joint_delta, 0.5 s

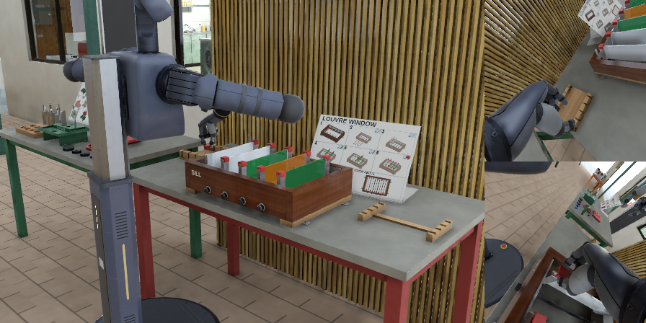R joints 75 29 -91 128 77 -55 -5, 287 40 197, 0 0 -100, -24 97 0, 7, tips 15 31 124, 15 62 125, 7 45 63, -10 43 56, -22 42 51. L joints 94 115 -81 131 98 -64 -1, 340 419 328, 0 0 -100, -96 30 0, 20, tips 15 -22 124, 15 -72 126, 6 -44 74, -10 -40 66, -22 -40 59. Torso joints 723. Base. Camera -621 -1609 683, 52 81 -28, 84 -54 -1

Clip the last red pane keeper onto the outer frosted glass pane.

R457508479476472534470493t505533484i507466483r500500500l500500500 L500500500500500500500499t500500500i500500500m500501500r500500500l500500500 B500500500
